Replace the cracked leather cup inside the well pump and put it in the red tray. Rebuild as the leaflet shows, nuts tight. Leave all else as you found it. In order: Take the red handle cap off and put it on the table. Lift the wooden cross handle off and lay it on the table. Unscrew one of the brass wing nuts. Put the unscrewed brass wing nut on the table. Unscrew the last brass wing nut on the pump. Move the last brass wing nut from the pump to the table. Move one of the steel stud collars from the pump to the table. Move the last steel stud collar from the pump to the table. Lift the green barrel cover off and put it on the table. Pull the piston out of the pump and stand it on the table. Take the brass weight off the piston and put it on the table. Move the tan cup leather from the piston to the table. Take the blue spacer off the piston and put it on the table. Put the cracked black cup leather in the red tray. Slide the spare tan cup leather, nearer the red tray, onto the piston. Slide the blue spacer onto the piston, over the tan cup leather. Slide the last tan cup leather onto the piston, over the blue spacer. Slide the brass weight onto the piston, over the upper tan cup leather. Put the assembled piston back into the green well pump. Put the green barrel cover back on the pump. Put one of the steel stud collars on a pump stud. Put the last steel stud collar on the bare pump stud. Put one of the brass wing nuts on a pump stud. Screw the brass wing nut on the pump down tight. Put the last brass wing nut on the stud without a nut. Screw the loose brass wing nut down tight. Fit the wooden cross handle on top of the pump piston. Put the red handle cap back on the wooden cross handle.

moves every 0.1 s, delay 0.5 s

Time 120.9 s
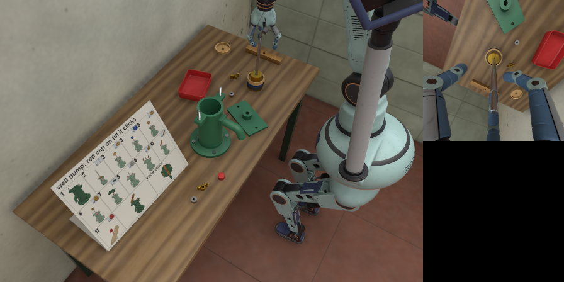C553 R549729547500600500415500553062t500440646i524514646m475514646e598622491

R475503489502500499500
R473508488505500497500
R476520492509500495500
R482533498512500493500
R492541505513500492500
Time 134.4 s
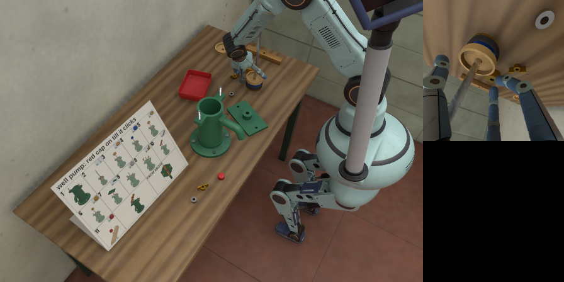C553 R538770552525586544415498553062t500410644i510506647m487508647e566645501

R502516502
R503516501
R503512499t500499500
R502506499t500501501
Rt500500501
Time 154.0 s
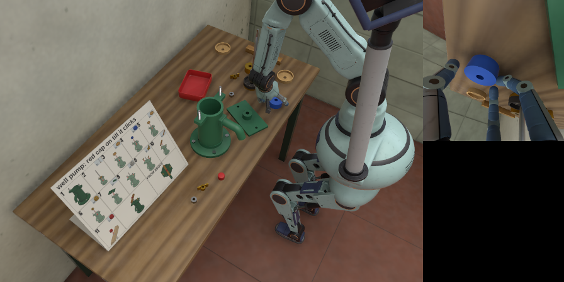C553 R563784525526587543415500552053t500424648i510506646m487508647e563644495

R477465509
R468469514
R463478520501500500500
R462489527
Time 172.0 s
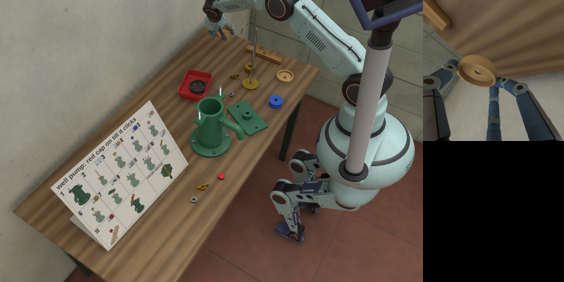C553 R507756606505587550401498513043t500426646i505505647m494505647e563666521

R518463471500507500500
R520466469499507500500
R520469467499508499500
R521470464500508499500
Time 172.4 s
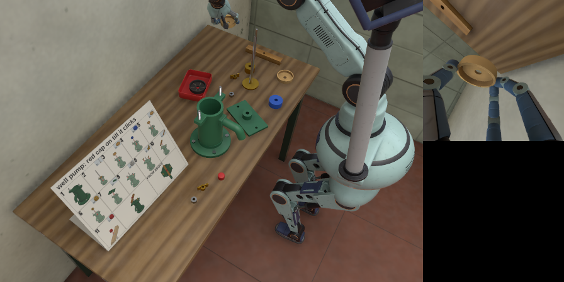C553 R514734595511586549403498525043t500426646i505505647m494505647e568651514

R521473463500508499500
R521474462499508499500
R520476462499508500500
R519477463500507500500
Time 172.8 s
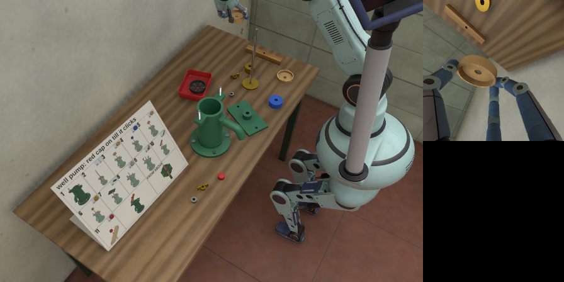C553 R523719581516586548407498536043t500426646i505505647m494505647e576637503

R517480467500506499500
R513485474499505499500
R508491484499504499500
R504494490
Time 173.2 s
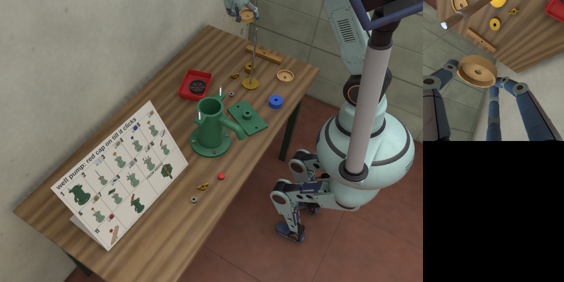C553 R531709566521587546411497545043t500426646i505505647m494505647e586627493

hold
R500499499
R500500500
hold
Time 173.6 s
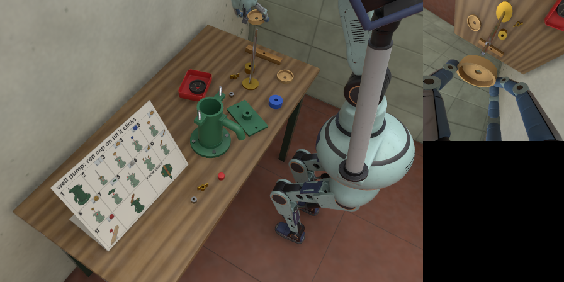C553 R537702554525586544414498552043t500426646i505505647m494505647e593622486

hold
R499507500500500501500
R499515500
R499521501
R500524501
R500525500
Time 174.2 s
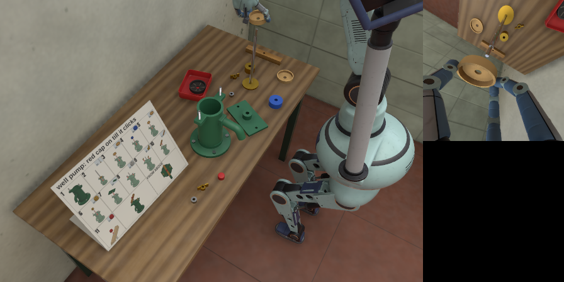C553 R537702553525586544415499552043t500426646i505505647m494505647e594622486

R500524499
R500520499
R500515500
R500508500
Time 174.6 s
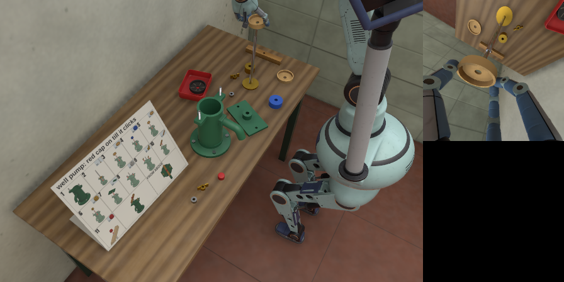C553 R537709554524587544415498552043t500426646i505505647m494505647e591623487

R500503500499500501500
R500500500
R500499500500500500500
hold
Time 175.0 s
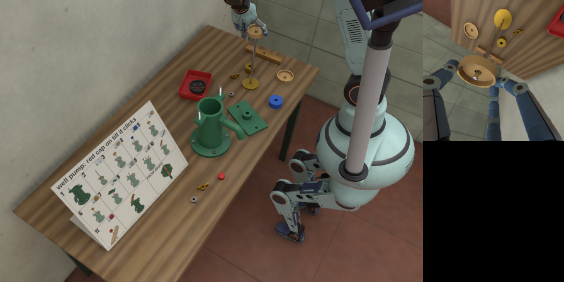C553 R537718554524587544415498552043t500426646i505505647m494505647e589625489

R500500501
hold
R501502500
R500504500
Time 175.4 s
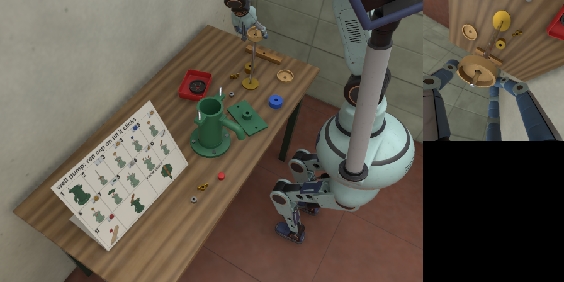C553 R537720554524587543415497552043t500426646i505505647m494505647e589625489

R500505500
R500505500
R500503500
R500501500
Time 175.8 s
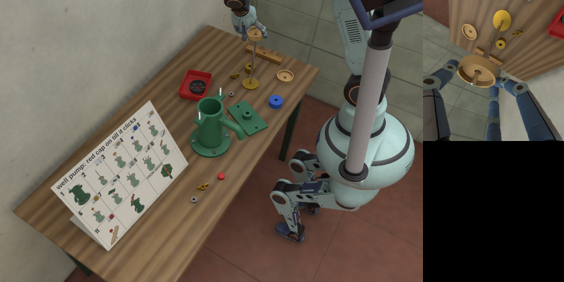C553 R537720554524587543415498552043t500426646i505505647m494505647e588625489

hold
hold
R500511500
R500523500
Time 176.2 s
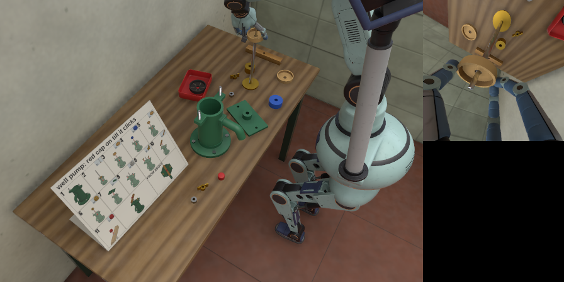C553 R537722554524587543415498552043t500426646i505505647m494505647e588625489

R500533500
R500539500
R500542500
R500543500
R501542499
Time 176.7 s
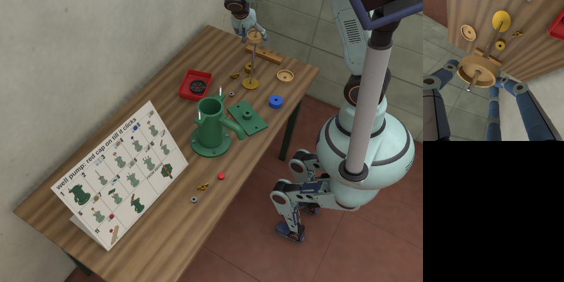C553 R537725554524587543415498552043t500426646i505505647m494505647e586627491

R500543499
R500543500
R501542500
R501542500
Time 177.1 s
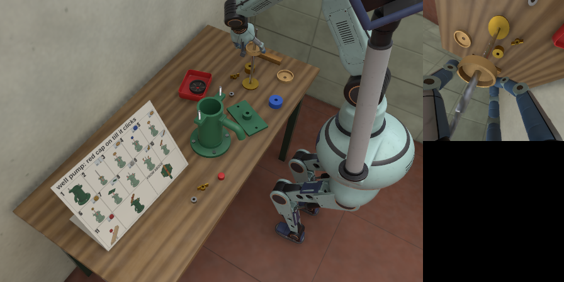C553 R537743554524587543415498552043t500426646i505505647m494505647e578633495

R500542500
R500537499
R500531499
R500521500
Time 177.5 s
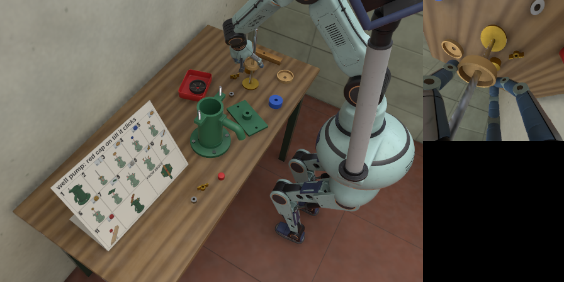C553 R537762554524587543415498552043t500427646i505505647m494505647e569642500

R500513500
R500506500
hold
hold
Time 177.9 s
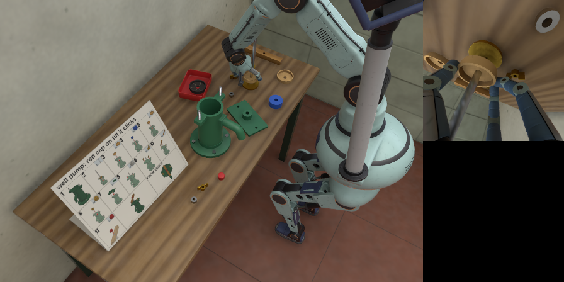C553 R537779554524587543415498552043t500427646i505505647m494505647e561652505

Rt500502501i504500500m497500500
Rt500493498
Rt500491497m497500500
Rt500491497i505498500m496500500
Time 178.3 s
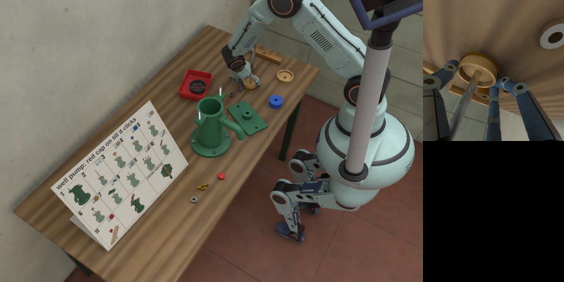C553 R537784554524587543415498552043t500427646i505505647m494505647e560655506

R501500500i505497500
Rt500498500i505497500m497501500
Ri505497500m497502500
Rt500499501i505498500
Ri505500500m499501499
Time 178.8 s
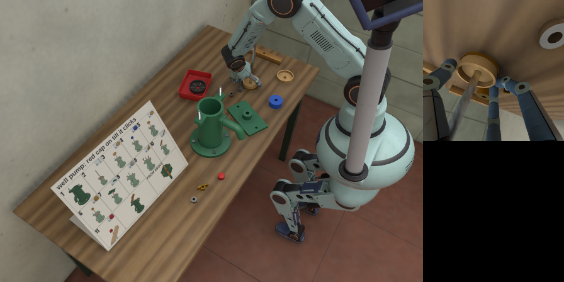C553 R537784554524587543415498552051t500419644i506506646m491506647e560655506

Rt500498499i505502501
Rt500496499i506505503
Ri504507503
R499499499t500492497i505507504
